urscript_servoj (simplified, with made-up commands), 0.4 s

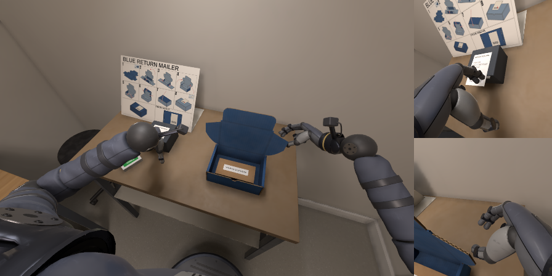R joints 34 37 -31 96 62 -52 43, 606 -131 137, 0 71 -71, 100 0 0, 39, tips 15 20 124, 23 74 125, 7 74 125, -10 40 66, -21 39 59. L joints 16 51 -26 135 19 -106 75, 433 302 118, 2 1 -100, -81 -58 -3, 85, tips 15 3 124, 24 -97 126, 6 -96 125, -10 -40 66, -21 -39 60. Torso joints 725. Base. Head 17 49. Camera 125 23 613, 63 20 -75, 30 -96 0
right: servoj([0.5872, 0.6500, -0.5483, 1.6787, 1.0900, -0.9143, 0.7453])
right: rq_move(150)
right: set_thumb([0.015, 0.020, 0.124])
right: set_index([0.023, 0.074, 0.125])
right: set_middle([0.007, 0.074, 0.125])
right: set_ring([-0.010, 0.040, 0.066])
right: set_little([-0.021, 0.039, 0.059])
left: servoj([0.2867, 0.8904, -0.4561, 2.3573, 0.3231, -1.8555, 1.3165])
left: rq_move(30)
left: set_thumb([0.015, 0.003, 0.124])
left: set_index([0.024, -0.097, 0.126])
left: set_middle([0.006, -0.096, 0.125])
left: set_ring([-0.010, -0.040, 0.066])
left: set_little([-0.021, -0.039, 0.060])
set_torso([0.725])
set_base([0.000, 0.000, 0.0000])
set_head([0.3009, 0.8516])

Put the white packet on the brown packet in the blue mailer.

right: servoj([0.5878, 0.6501, -0.5484, 1.6789, 1.0896, -0.9153, 0.7462])
right: rq_move(151)
right: set_middle([0.006, 0.074, 0.126])
left: servoj([0.0401, 1.0630, -0.1717, 2.3010, 0.4139, -1.7949, 1.4608])
left: rq_move(29)
left: set_thumb([0.015, 0.002, 0.124])
left: set_middle([0.006, -0.097, 0.125])
left: set_ring([-0.010, -0.040, 0.065])
set_base([0.000, 0.000, -0.0003])
